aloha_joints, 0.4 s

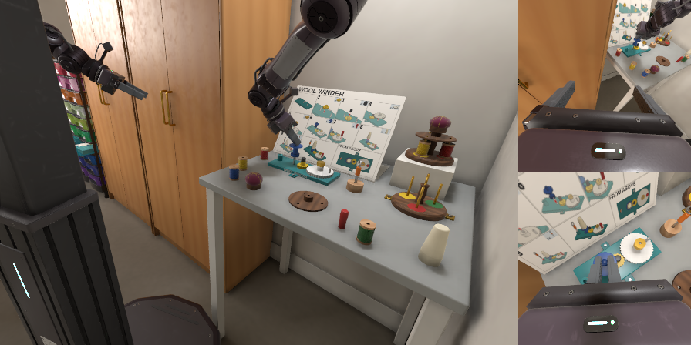R joints 25 46 -66 87 -10 -70 -60, 495 -333 104, 42 -50 -76, -77 -64 0, 10. L joints -31 71 -17 115 -10 14 -139, 372 195 226, 49 -72 -49, -80 -59 8, 110. Torso joints 945. Base. Camera -342 -481 347, 87 29 -40, 33 -94 5
[-0.550, 1.241, -0.301, 2.008, -0.179, 0.251, -2.430, 1.00, 0.439, 0.810, -1.158, 1.515, -0.167, -1.227, -1.042, 0.09, 0.945, 0.000, 0.000, 0.000]

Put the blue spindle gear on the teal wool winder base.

[-0.550, 1.241, -0.301, 2.008, -0.178, 0.251, -2.430, 1.00, 0.452, 0.793, -1.190, 1.476, -0.142, -1.205, -1.043, 0.00, 0.945, 0.000, 0.000, 0.000]
